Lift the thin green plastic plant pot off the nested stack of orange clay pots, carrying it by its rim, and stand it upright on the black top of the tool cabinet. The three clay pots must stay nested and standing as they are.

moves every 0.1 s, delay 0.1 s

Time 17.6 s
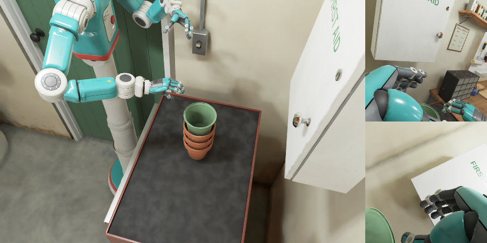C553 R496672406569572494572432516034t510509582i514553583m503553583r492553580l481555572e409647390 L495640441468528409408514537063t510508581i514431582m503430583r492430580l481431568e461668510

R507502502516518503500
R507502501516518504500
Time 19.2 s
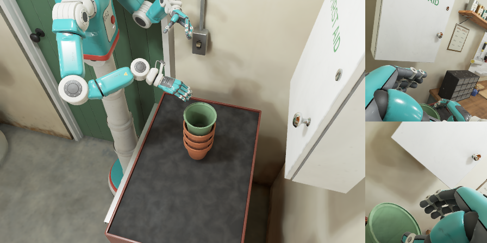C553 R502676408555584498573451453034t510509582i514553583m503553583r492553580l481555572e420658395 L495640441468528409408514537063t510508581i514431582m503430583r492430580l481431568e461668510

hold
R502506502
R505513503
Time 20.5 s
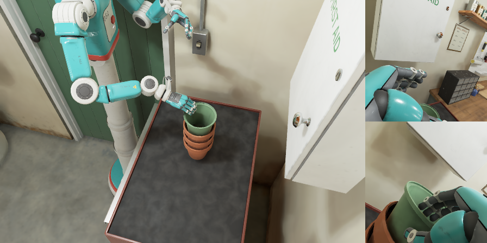C553 R507695409555584498574451454023t510515582i514548583m503547583r492549580l481551572e423668405 L495640441468528410408514537063t510508581i514431582m503430583r492430580l481431568e461668510

Rt500505500i500494500m500494500r500495500l500497500
Rt500504500i500493500m500494500r500494500l500495500
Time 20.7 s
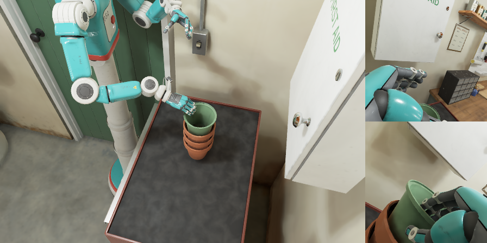C553 R507696409555584498574451454016t510518582i514544583m503544583r492545580l481549572e423668406 L495640441468528409408514537063t510508581i514431582m503430583r492430580l481431568e461668510

Rt500505500i500493500m500494500r500494500
Rt500505500i500493500m500494500r500494500l500495500
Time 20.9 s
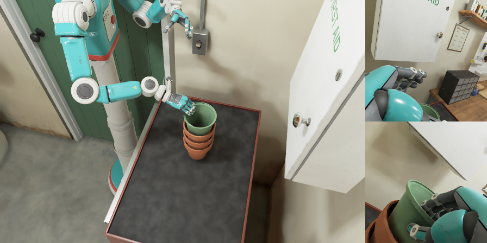C553 R507696409555584498574451454010t510521582i514540583m503540583r492542581l481547572e423668406 L495640441468528409408514537063t510508581i514431582m503430583r492430580l481431568e461668510

R499499502t499505500i500494499m500494499r500494500l500494500
Ri500496499m500497499r500493500l500493500
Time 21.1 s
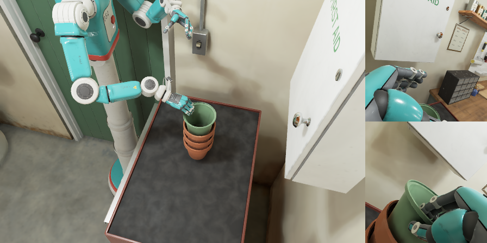C553 R507696409555584498574451454004t510523583i514537584m503536583r492538581l481544572e423668405 L495640441468528409408514537063t510508581i514431582m503430583r492430580l481431568e461668510

Rt500507497i499495498r500492500l501488500
Rt501509496i499494498m500500499
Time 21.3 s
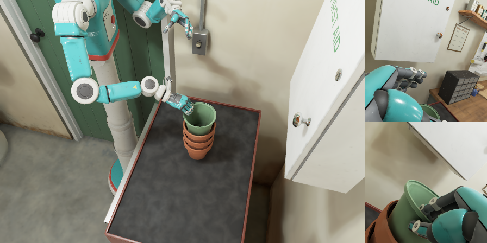C553 R507696409555584498574451454001t510523583i514536584m503533583r492534581l481539573e423668406 L495640441468528409408514537063t510508581i514431582m503430583r492430580l481431568e461668510

Rt501510496i499493497m500498499
Ri500493498l502498499
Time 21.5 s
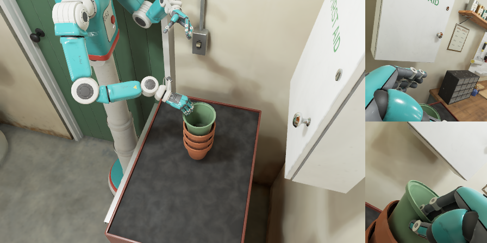C553 R508696409555584498574451454000t511524582i514535583m503533582r491530581l481533573e423668406 L495640441468528409408514537063t510508581i514431582m503430583r492430580l481431568e461668510

Rt499508498m500499500l501499499
R498496501
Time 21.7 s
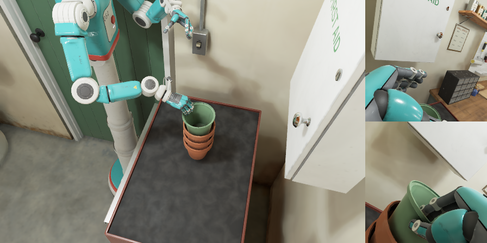C553 R508696409555584498574451454000t511524582i514535583m503532582r492529581l482531573e423668406 L495640441468528409408514537063t510508581i514431582m503430583r492430580l481431568e461668510

R498491501l498501500
R498485501
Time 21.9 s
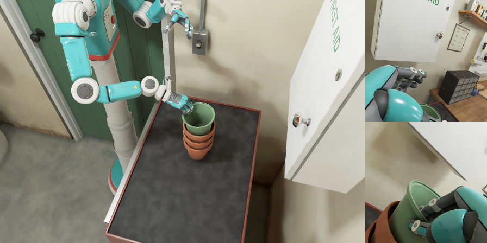C553 R508696409555584498574451454000t511523583i514534583m503532582r492529581l483530572e423668405 L495640441468528409408514537063t510508581i514431582m503430583r492430580l481431568e461668510

R499480501
R499474502
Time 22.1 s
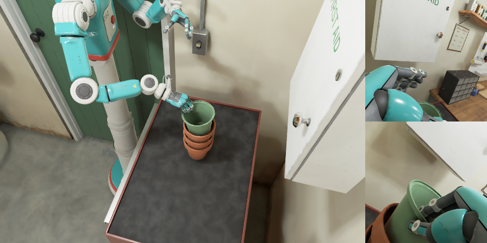C553 R507693409555584498574451454000t511523583i514534583m503532582r492529581l482530572e423667404 L495640441468528410408514537063t510508581i514431582m503430583r492430580l481431568e461668509

R499470502e505487488
R499471502e506487489
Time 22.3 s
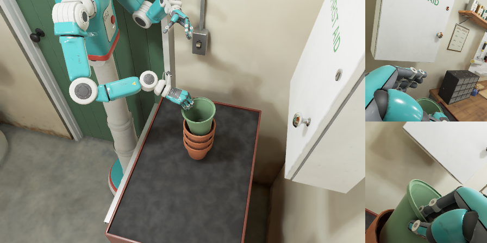C553 R507688409555584498574451454000t511523583i514534583m503532582r492529581l482530573e423665402 L495640441468528410408514537063t510508581i514431582m503430583r492430580l481431568e461668510

R499477502e505491492
R498485502t500510497l497501500
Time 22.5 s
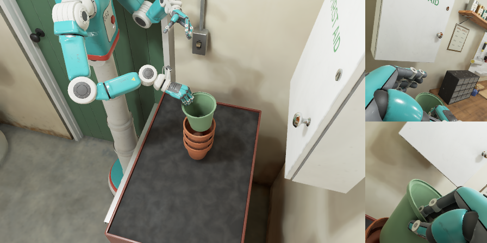C553 R508682409555584498574451454000t511523583i514534583m503532582r492529581l482531573e424662400 L495640441468528409408514537063t510508581i514431582m503430583r492430580l481431568e461668510

R498493501t500511497i499494498m500499500
Rt500511496
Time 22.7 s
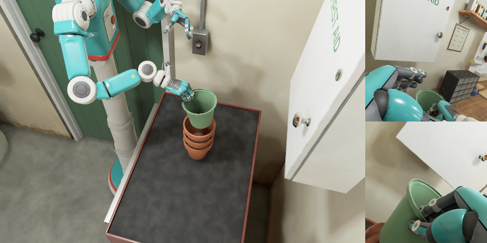C553 R507679409555584498574451454000t511523583i514534583m503532582r492529581l482531573e424661398 L495640441468528410408514537063t510508581i514431582m503430583r492430580l481431568e461669510

hold
hold
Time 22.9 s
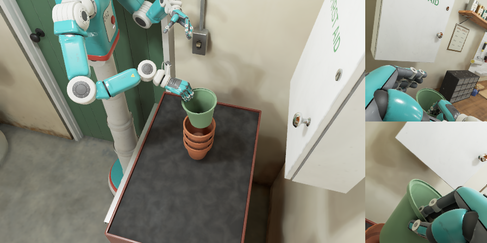C553 R507678409555584498574451454000t511523583i514534583m503531582r492529581l482531573e424661398 L495640441468528409408514537063t510508581i514431582m503430583r492430580l481431568e461669510

R492498497500503500500
R484497490500507501500
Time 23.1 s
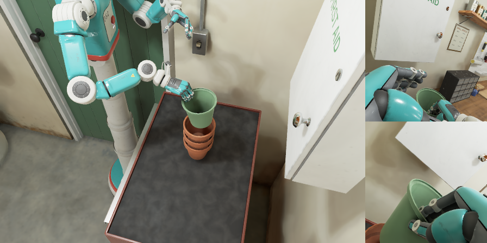C553 R507678409555584498574451454000t511524583i514534583m503531582r492529581l482531573e424661398 L495640441468528409408514537063t510508581i514431582m503430583r492430580l481431568e461669510

R473498482501511501500
R464499476501513502500
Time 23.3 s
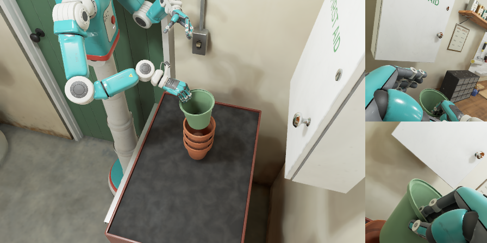C553 R505678407554584496572451451000t511524583i514534583m503531582r492529581l482531573e422660397 L495640441468528409408514537063t510508581i514431582m503430583r492430580l481431568e461669510

R459504473501513502500
R460512474501513502500
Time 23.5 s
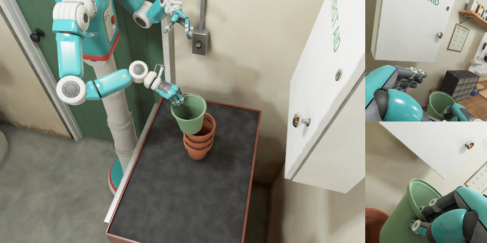C553 R498678402553585492568453443000t511524583i514534583m503531582r492529581l481531573e416657395 L495640441468528410408514537063t510508581i514431582m503430583r492430580l481431568e461669510

R468527479501514503500e481497501
R477539485501514503500
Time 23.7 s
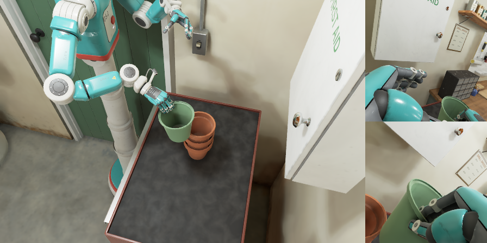C553 R489680396551585488563454437000t511524583i514534583m503531582r492529581l481532573e410654393 L495640441468528410408514537063t510508581i514431582m503430583r492430580l481431568e461669510

R486547492501514502500 L500500502
R492551497501514502500
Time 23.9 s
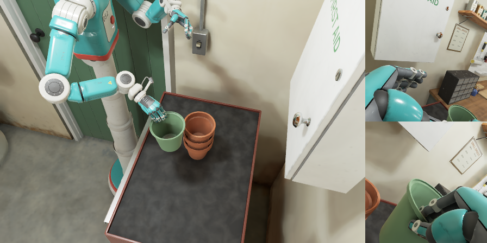C553 R484688392547587484557456430000t511524583i514534583m503531582r492529581l481532573e407656395 L495640441468528410408514537063t510508581i514431582m503430583r492430580l481431568e461668510

R496552500501513503500
R497552501501512503500e516528528
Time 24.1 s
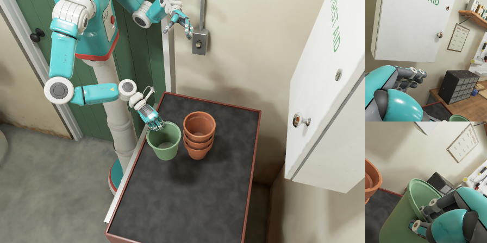C553 R483699390544587480550457424000t511524583i514534583m503531582r492529581l481532573e407663401 L495640441468528409408514537063t510508581i514431582m503430583r492430580l481431568e461668510

R498550501501511502500t499511497r500499499l497500500e519523526
R499546502500509501500e521518524
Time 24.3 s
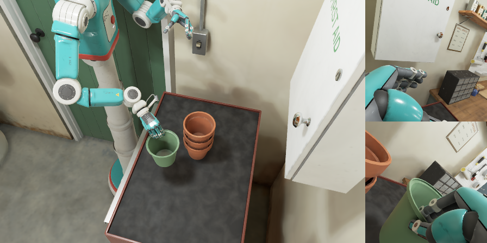C553 R482710390540589477544459420000t511524583i514534583m503531582r492529581l481532573e410669407 L495640441468528409408514537063t510508581i514431582m503430583r492430580l481431568e461668510

R499539502500505501500e520513520
R498532501
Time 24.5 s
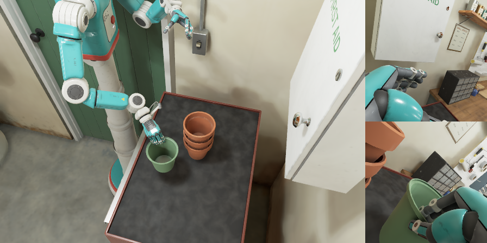C553 R482720390538589474538460417000t511523583i514534583m503531582r491529581l481532573e414673412 L495640441468528409408514537063t510508581i514431582m503430583r492430580l481431568e461668509

R498523501
R498516501
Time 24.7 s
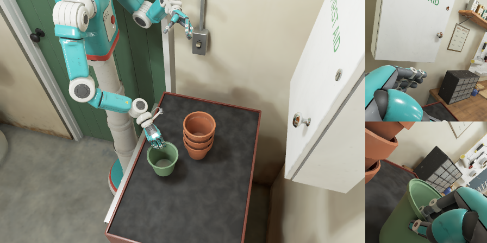C553 R482728390537589474538460416000t511524583i514534583m503531582r491529580l481532573e417675415 L495640441468528409408514537063t510508581i514431582m503430583r492430580l481431568e461668509

R498509501
R498506501
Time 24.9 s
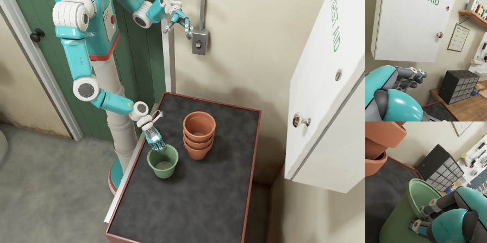C553 R482731390537589474538460416000t511524583i514534583m503531582r491529580l481532573e419676417 L495640441468528409408514537063t510508581i514431582m503430583r492430580l481431568e461668509

hold
hold
